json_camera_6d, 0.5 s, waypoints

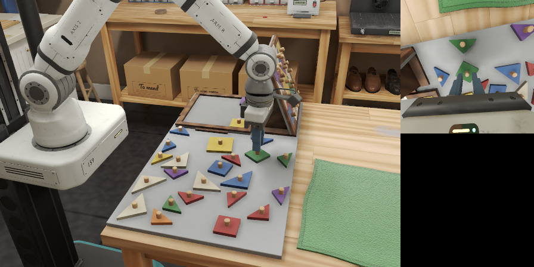R 152 26 1004, 5 85 52, -37 50 -78, 22. Base. Camera 1504, -5 -85 -52
{"arm": {"position": [0.152, 0.026, 1.004], "rotation": [0.926, 0.158, -0.343, -0.374, 0.497, -0.783], "gripper": 0.022}, "base": [0.000, 0.000, 0.000]}

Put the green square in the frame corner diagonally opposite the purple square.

{"arm": {"position": [0.153, 0.040, 1.013], "rotation": [0.926, 0.156, -0.343, -0.374, 0.497, -0.783], "gripper": 0.022}, "base": [0.000, 0.000, 0.000]}
